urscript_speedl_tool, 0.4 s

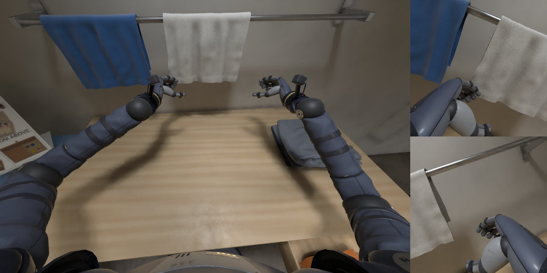R 231 304 541, -71 41 57, 49 -28 82, 60, tips 15 9 124, 21 84 125, 4 84 126, -12 85 121, -28 87 109. L -112 303 541, 71 41 58, 50 29 -82, 60, tips 15 -9 124, 21 -84 125, 4 -84 125, -13 -85 122, -28 -87 109. Base. Head 0 49. Camera 1389, 0 75 66, 100 0 0

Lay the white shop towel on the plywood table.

speedl(in_tool([-0.002, 0.001, -0.003, 0.00, 0.00, 0.00]), a=5) # right
rq_move(95) # right
set_thumb([0.000, 0.000, 0.000]) # right
set_index([0.000, 0.000, 0.000]) # right
set_middle([0.000, 0.000, 0.000]) # right
set_ring([0.000, 0.000, 0.000]) # right
set_little([0.000, 0.000, 0.000]) # right
speedl(in_tool([0.002, 0.002, -0.001, 0.00, 0.00, 0.00]), a=5) # left
rq_move(96) # left
set_thumb([0.000, 0.000, 0.000]) # left
set_index([0.000, 0.000, 0.000]) # left
set_middle([0.000, 0.000, 0.000]) # left
set_ring([0.000, 0.000, 0.000]) # left
set_little([0.000, 0.000, 0.000]) # left
set_base([0.000, 0.000, 0.122])
set_head([0.00, 0.00])
